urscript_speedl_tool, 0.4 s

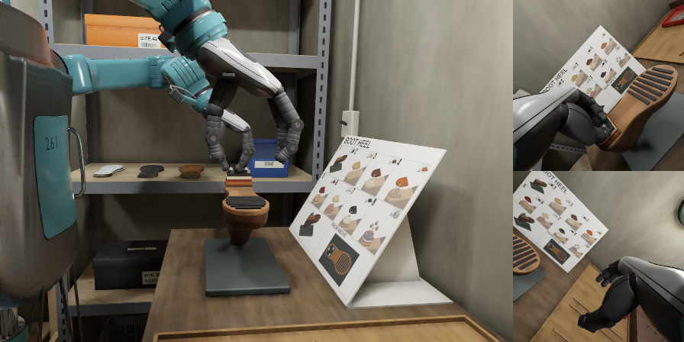R -8 48 483, 0 100 0, 99 0 14, 69, tips 15 5 124, 21 89 126, 4 89 125. L -50 111 813, 1 100 0, -100 1 -1, 12, tips 15 -33 124, 24 -61 125, 7 -60 125. Base. Camera 314, 0 15 99, 100 -2 0

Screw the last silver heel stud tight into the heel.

speedl(in_tool([0.000, 0.000, 0.000, 0.00, 0.00, 0.00]), a=5) # right
rq_move(71) # right
set_thumb([0.000, 0.000, 0.000]) # right
set_index([0.000, 0.000, 0.000]) # right
set_middle([0.000, 0.000, 0.000]) # right
speedl(in_tool([0.001, 0.001, 0.004, -0.02, -0.01, 1.50]), a=5) # left
rq_move(233) # left
set_thumb([-0.001, 0.006, 0.000]) # left
set_index([0.000, 0.014, 0.000]) # left
set_middle([-0.001, 0.007, 0.000]) # left
set_base([0.000, 0.000, 0.000])
